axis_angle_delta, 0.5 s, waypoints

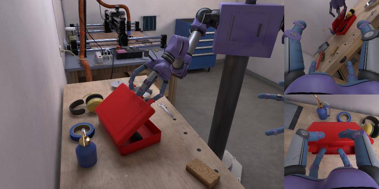R 721 -500 203, 50 -51 -70, -85 -15 -50, 70, tips 0 -44 178, 45 0 179, -1 45 179, -44 0 178. L 729 39 211, 23 -97 -7, -97 -23 0, 195, tips 0 110 179, 110 0 179, 0 -110 179, -110 0 179. Camera 1499 -291 624, -85 -22 -47, -25 97 1

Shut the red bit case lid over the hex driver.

right position: -2.6 2.7 -8.5; rotation: -0.71 -0.70 -0.04 7.4; gripper: 7.0; index: 0.0 0.0 0.0; middle: 0.1 0.0 -0.1; ring: 0.0 0.0 0.0
left position: 0.0 0.0 0.0; rotation: 0.73 -0.19 0.65 0.1
